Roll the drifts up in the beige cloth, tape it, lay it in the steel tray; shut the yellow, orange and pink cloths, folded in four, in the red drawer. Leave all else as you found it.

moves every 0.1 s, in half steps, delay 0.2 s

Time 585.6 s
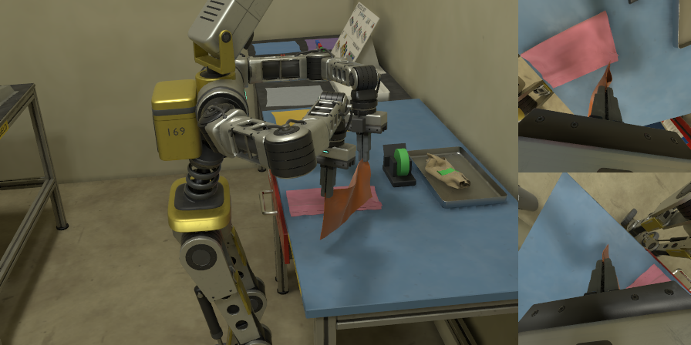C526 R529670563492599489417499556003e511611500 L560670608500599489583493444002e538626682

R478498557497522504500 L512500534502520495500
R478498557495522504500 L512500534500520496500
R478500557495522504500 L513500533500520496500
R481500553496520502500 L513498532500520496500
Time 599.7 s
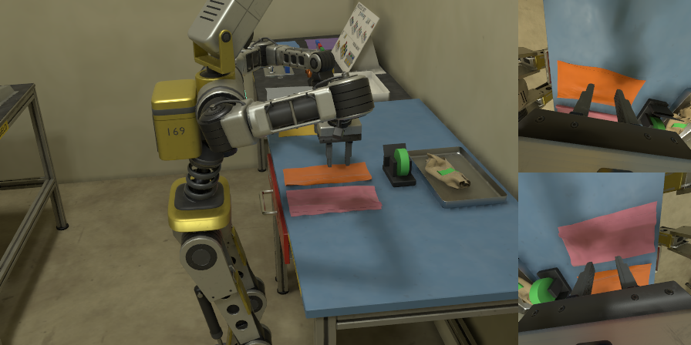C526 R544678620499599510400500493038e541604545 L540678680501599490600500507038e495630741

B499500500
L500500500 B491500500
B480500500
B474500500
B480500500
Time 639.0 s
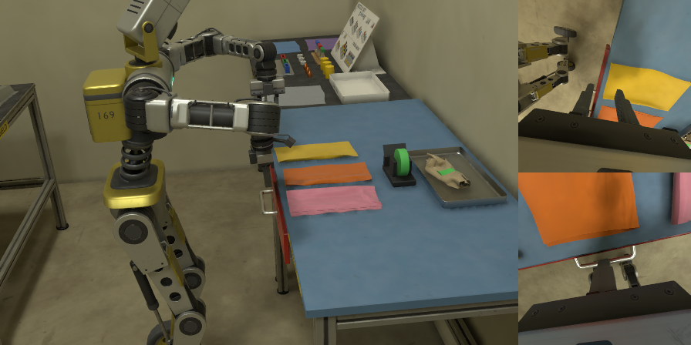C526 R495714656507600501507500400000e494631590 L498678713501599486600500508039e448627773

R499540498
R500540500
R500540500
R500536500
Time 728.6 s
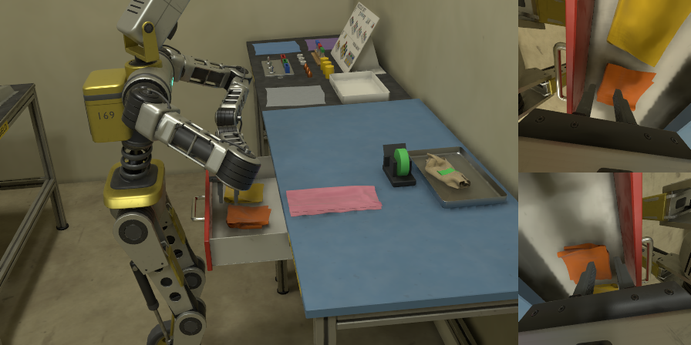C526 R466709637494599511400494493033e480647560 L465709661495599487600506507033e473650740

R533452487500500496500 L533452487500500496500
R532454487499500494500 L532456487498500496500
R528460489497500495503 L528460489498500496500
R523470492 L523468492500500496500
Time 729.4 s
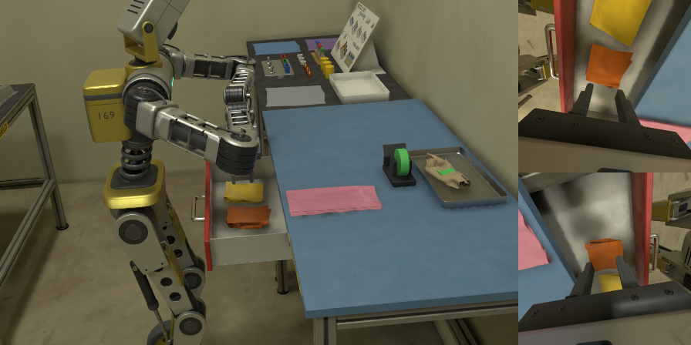C526 R477694633499599510400500493040e479637555 L475694657501599486600500507041e478641736

hold
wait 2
R516500492 L514500493
R532498483 L531498486498500501500
R548496475 L547494478
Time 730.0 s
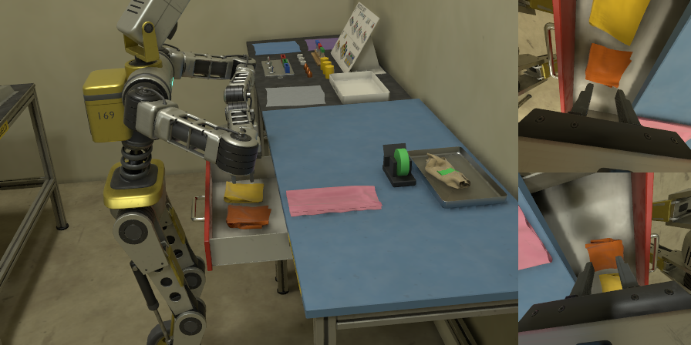C526 R478694632499599510400500493040e479637554 L476694656501599486600500507041e478641736

R557494471 L556494474497500499500
R561494469498500501500e490482483 L560494472496500500500
R561494469 L560494472496500500500
R561494469 L560494472
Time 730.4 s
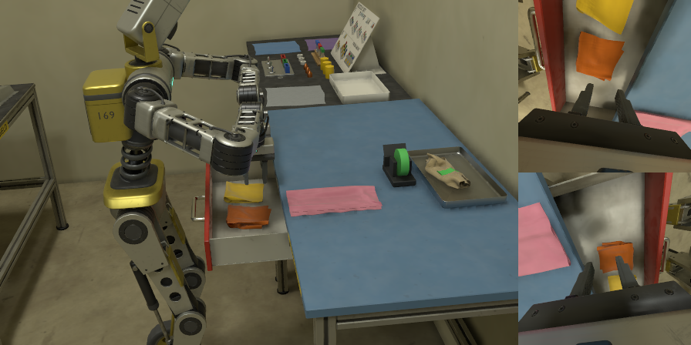C526 R489693626499599510400499493040e476634550 L488693651501599484600500507041e480640731

R558496468499500498500 L560494472497500499500
R559496470 L562494471495498498500
R562498471497500499500 L562496473e509490467
R562502473 L561502476497500499500e508490465
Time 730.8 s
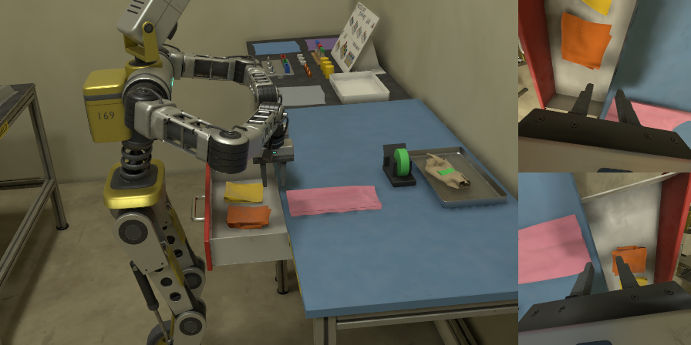C526 R502692620499600509400500493040e475632548 L501692645501598481600500507041e482640725

R564506477 L561508476
R563508479 L562510477497500499500
R562510477 L562508477
R562510477497500499500 L564508477497500499500
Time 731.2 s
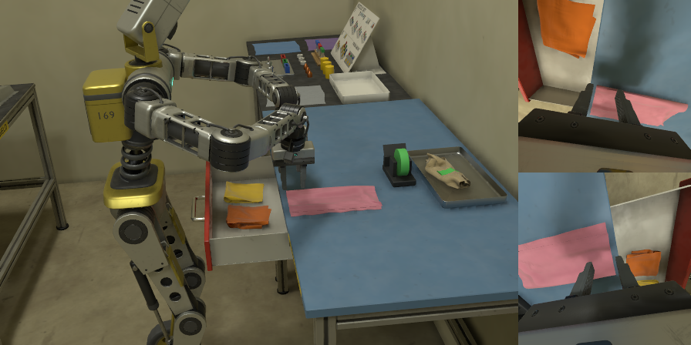C526 R514692615499600508400500493040e476632549 L512692640501598480600500507041e483639718

R564510477 L563508475496500497500
R564508477 L564508477496500497500
R561510478e517498523 L562510477497500499500
R554516484 L556516483
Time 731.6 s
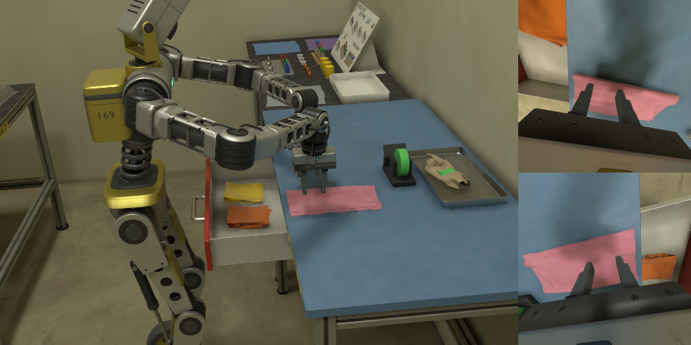C526 R530695610499600507400499493040e480633554 L528694635501598478600500507041e483639704

R546522490 L545522488
R532524494 L532524494
R521520497 L522520496499500498500
R511512499 L511512499
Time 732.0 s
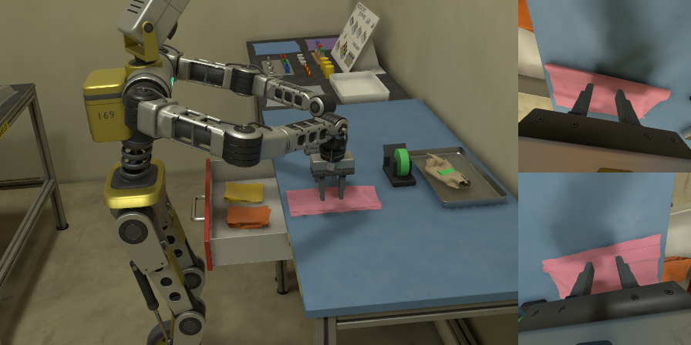C526 R539699607499600507400499493040e483634560 L538699632501597477600501507041e481638689

hold
R500500500 L503500501
hold
hold
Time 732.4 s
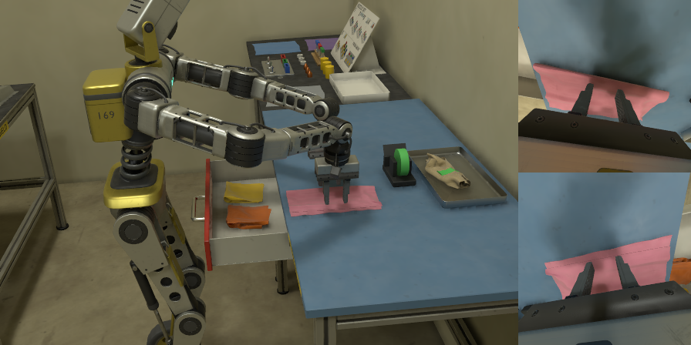C526 R541700607499600507400500493040e484635561 L539700632501597477600500507041e480638686

R500504500 L499504498
R500510500 L500510500
R499516498 L497516499
R499518498 L497518499
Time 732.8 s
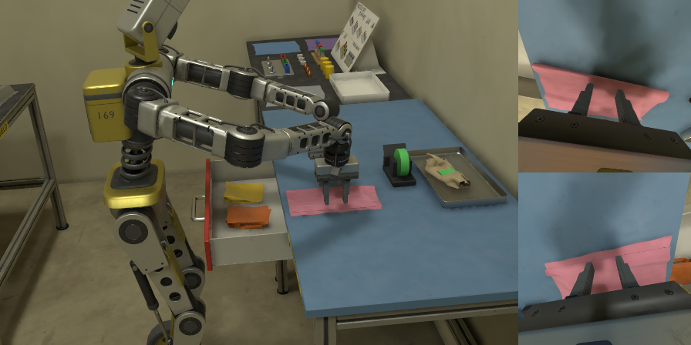C526 R541701607499600507400500493040e484635561 L539701632502597477600500507041e480638686

R499520498 L497520499
R499520498 L499520498
R499516498 L500516500500498500497
R500510500 L500510500500498500496
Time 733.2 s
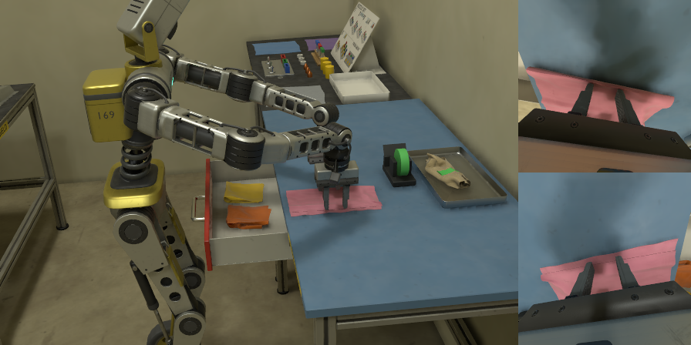C526 R541706607499600507400500493040e483637561 L539705632502597477600500507041e479640684

L501506502500500500500
R500504500 L500504500500500500503
hold
hold
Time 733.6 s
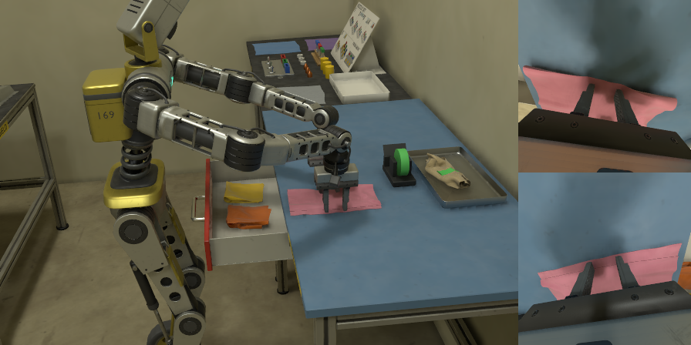C526 R541706607500600507400500493040e483638561 L539706632502597477600500507037e478640683

hold
hold
R500504500500500500494 L500504500500500500495
hold
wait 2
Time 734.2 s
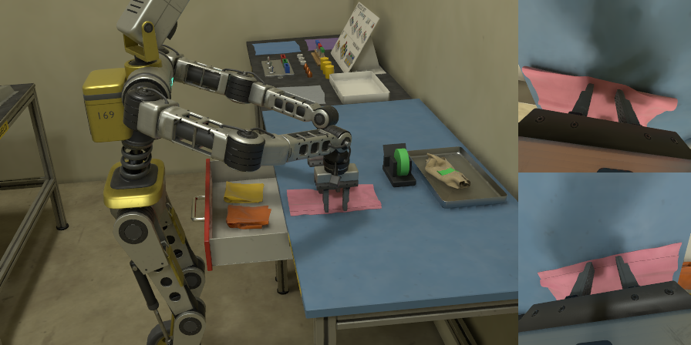C526 R541706607500600507400500493040e483638561 L539706632502597477600500507036e478640683

hold
hold
R500504500501500502495 L500502500500500500494
hold
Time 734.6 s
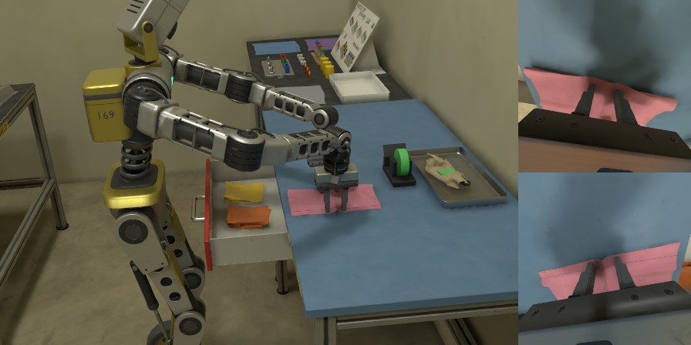C526 R541706607500600507400500493034e483638561 L539706632502597477600500507035e478641684

hold
hold
R499504498500500500495 L502504499500500500496
hold
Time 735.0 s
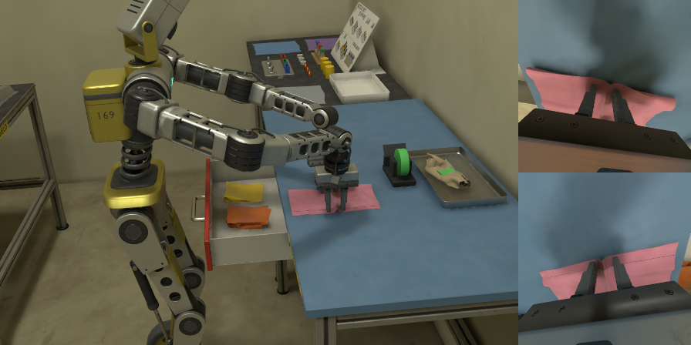C526 R541706607499600508400500493029e483638561 L539706632502597477600500507029e478641684

hold
hold
R500504500500500500495 L500502500500500500494
hold
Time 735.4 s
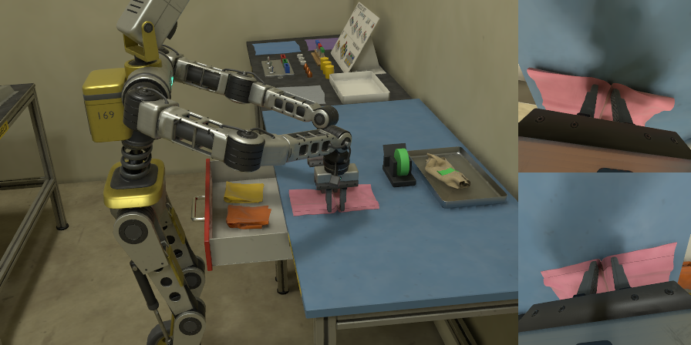C526 R541706607500600508400500493024e483638561 L539706632502597477600500507025e478640683

hold
hold
R499504498500500500495 L500504500500500500495
hold
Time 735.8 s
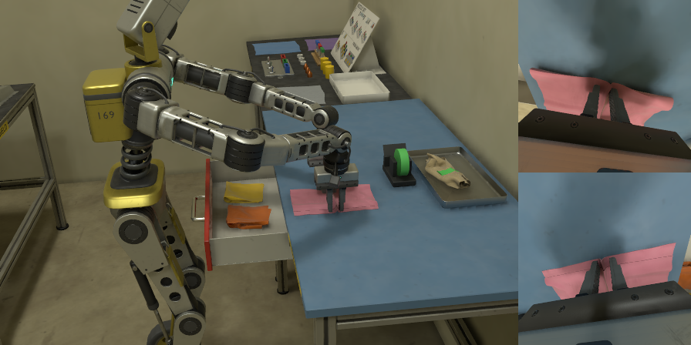C526 R541706607500600508400500493019e483638561 L539706632502597477600500507019e478641684

hold
hold
R500504500501500502495 L503502501500500500496
hold
hold
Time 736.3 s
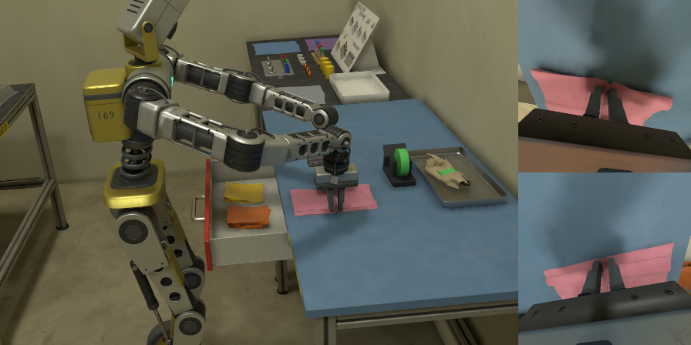C526 R541706607500600508400501493009e483638561 L539706632502597477600500507011e478641684

R499504498
R499504498498500501497 L500504500500500500497
hold
R500504500500500500503
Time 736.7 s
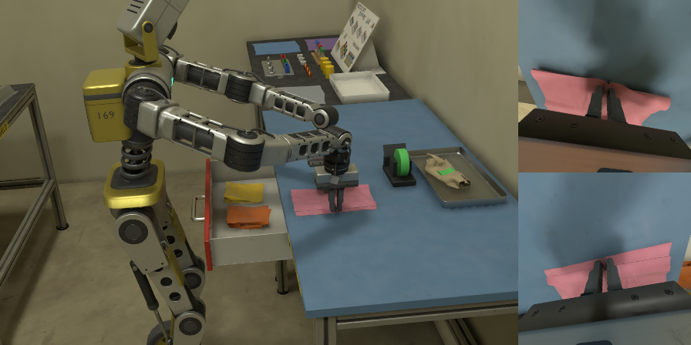C526 R541706607500600508400500493005e483638561 L539706632502597477600500507006e478641684

hold
R499504498500500500495
hold
hold
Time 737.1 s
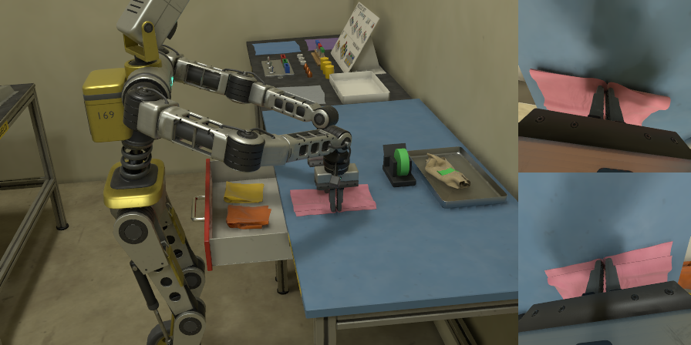C526 R541706607500600508400500493005e483638561 L539706632502597477600499507006e478641684

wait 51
R499498498 L500498500
R499490498 L500492500
R500482500 L500484500
R500478500 L500478500
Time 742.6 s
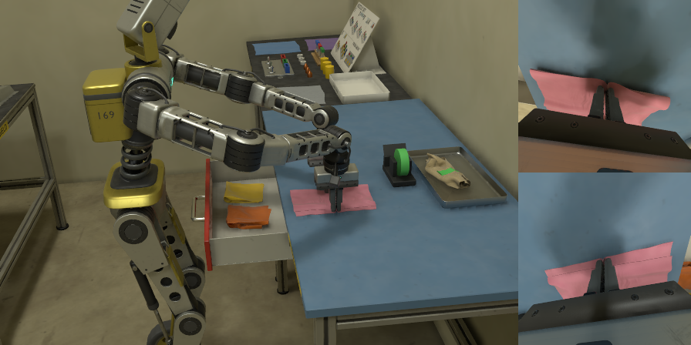C526 R541706607500600508400500493003e483638561 L539706632502597477600500507006e479640684

R500476500 L503478501
R500476500 L502478499
R500476500 L500476500
R500476500 L498476501
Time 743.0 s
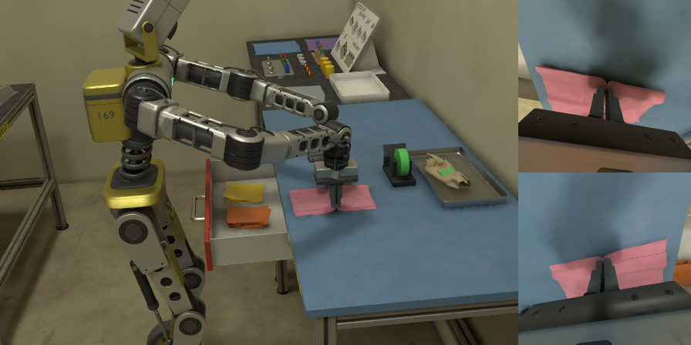C526 R540701606500600508400500493003e483636560 L539702632502597477600500507006e480639686

R500476500 L498476501
R500476500e501484497 L500476500503500501500
R500478500e501484497 L500478500
R499480498 L499482498
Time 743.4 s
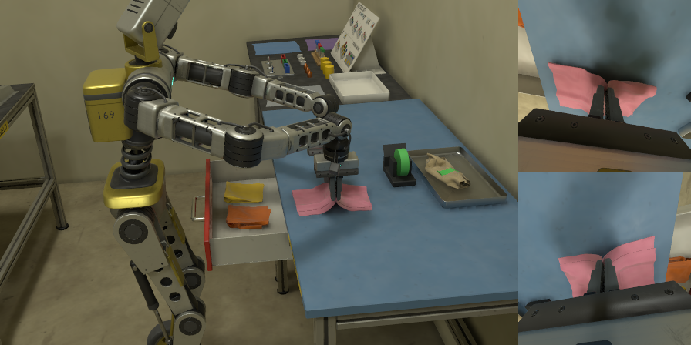C526 R540697607500600508400500493003e483634559 L539697632502597477600500507006e481637689

R498486501 L500486500
R500490500 L500490500
R500494500 L500494500
L500498500
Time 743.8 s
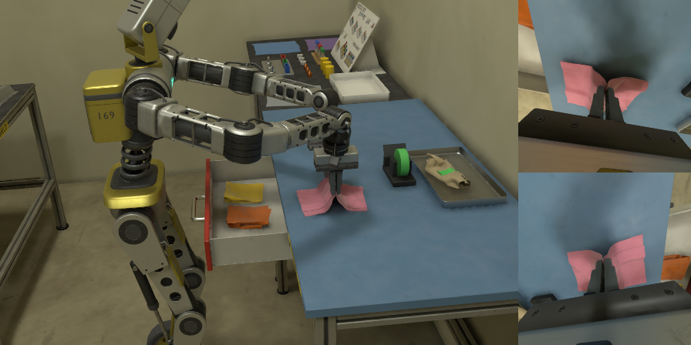C526 R540693606500600508400500493003e483632559 L539693632502597478600500507006e481635688

hold
hold
hold
hold
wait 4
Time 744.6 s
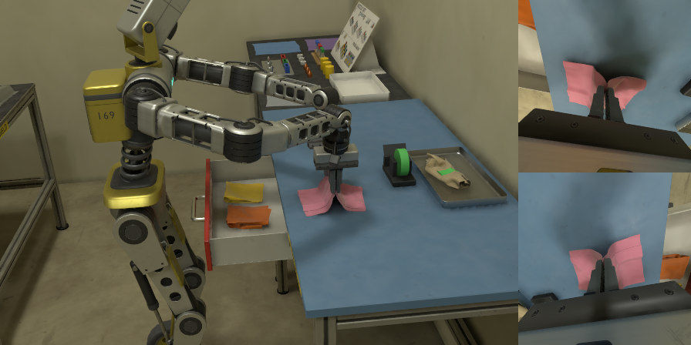C526 R540692606500600508400500493003e483631559 L539692632502597478600500507006e481635688

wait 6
R500488500 L498488501
R500476500 L497476499
R498464501 L498464501e507474510
R496458500 L498456501e505474511
R497454499 L498454501e504476509
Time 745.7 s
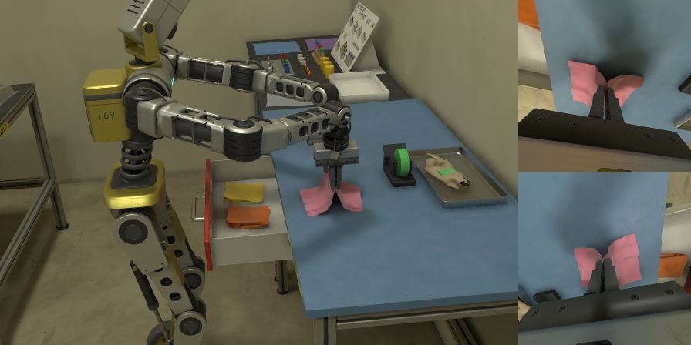C526 R540688607500600508400500493003e483630558 L538688632502597478600500507006e482632690

R496454500 L495456498
R488458499 L487458500
R477462498 L477462498
R470466497 L472464497
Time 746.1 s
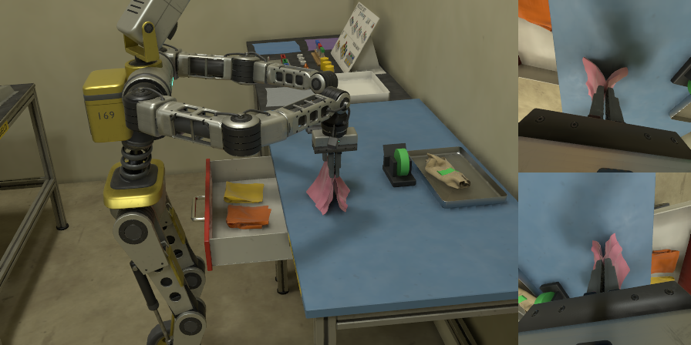C526 R539679607500600508400500493003e483627558 L538679631502597478600500507006e483629691

R468468497 L468468497
R463480497 L461480496
R459492497498500501500 L456492496503500501500
R454498495 L456500496
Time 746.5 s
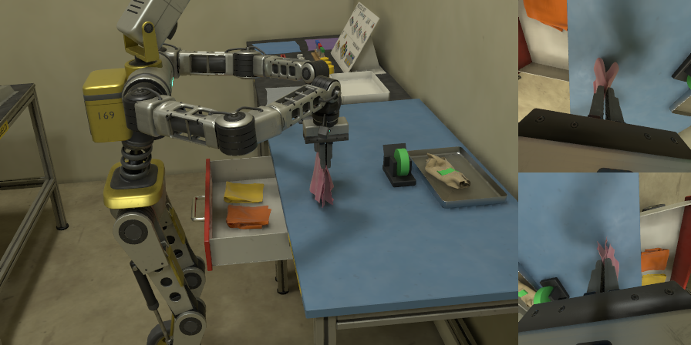C526 R532672606500600508400501493003e479624553 L530672631502597478600500507006e484626699

R454500495498500501500e482496475 L455502494503500501500
R454500495498500501500e478494477 L454502495504500500500
R454500495496500502500e479494479 L454500495505502502500
R454502495 L454502497
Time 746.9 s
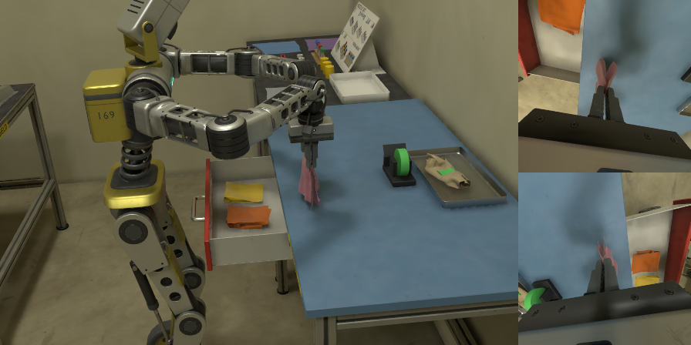C526 R522671605500600506400500493003e475623547 L520672630502598480600499507006e485627703

R454504495498500501500 L454502495503500501500
R454506497 L454506495e502496508
R456508496 L456508496503500501500
R459508497 L460508499503500501500
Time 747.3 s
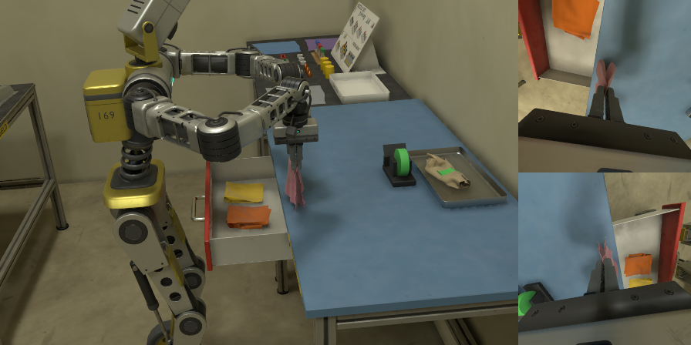C526 R512672604500600504400500493003e470623543 L510672629501598483600500507006e485627705

R463508497 L463508497
R472506497 L471506498
R479504499 L479504499
R489502501 L489502501
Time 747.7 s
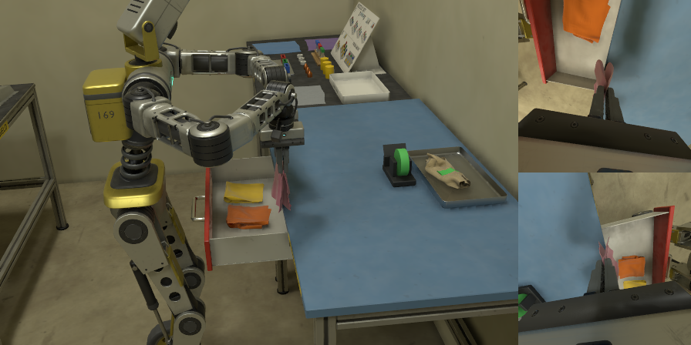C526 R505673603500600504400500493003e467624540 L503674628501599484600500507006e485628707

hold
L500502500
hold
hold
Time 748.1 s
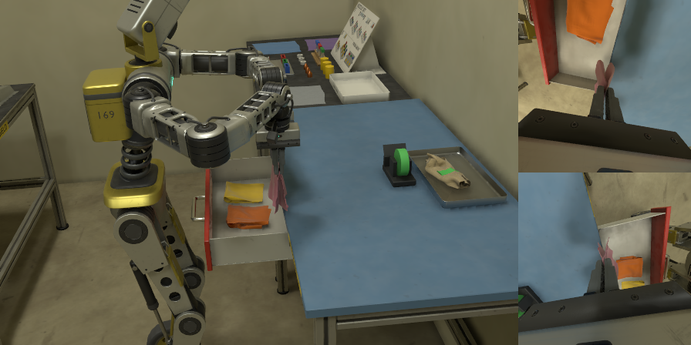C526 R503674603500600505400500493003e466624539 L501674628501599484600500507006e485628707

L500500500502500499500
hold
hold
hold
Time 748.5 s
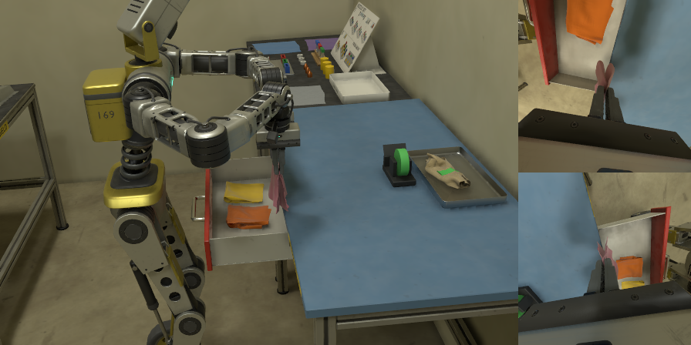C526 R503674603500600505400500493003e466624539 L501674628501599485600500507006e485628707

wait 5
R493506499 L495504498
R488512499 L488510499
R482518500 L482518500
R479520499 L479522499
R484524499 L484524499
